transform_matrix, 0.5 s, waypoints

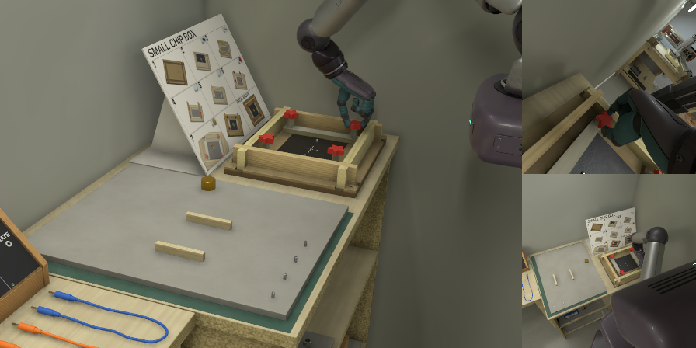R 427 -328 71, 0 -1 -100, -96 -27 0, 9, tips 12 31 124, 15 65 125, 6 45 62, -10 43 56, -22 41 51. Base. Camera 133 1230 630, 29 -86 -41, -94 -34 4
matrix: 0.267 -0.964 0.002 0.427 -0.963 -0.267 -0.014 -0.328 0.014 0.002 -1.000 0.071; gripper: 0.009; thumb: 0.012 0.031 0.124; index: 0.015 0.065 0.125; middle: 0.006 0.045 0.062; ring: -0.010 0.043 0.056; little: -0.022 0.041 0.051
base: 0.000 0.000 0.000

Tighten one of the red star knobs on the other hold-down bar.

matrix: 0.049 -0.999 0.002 0.428 -0.999 -0.049 -0.007 -0.326 0.007 -0.002 -1.000 0.073; gripper: 0.000; thumb: 0.022 0.061 0.111; index: 0.021 0.035 0.112; ring: -0.010 0.042 0.056; little: -0.022 0.042 0.051
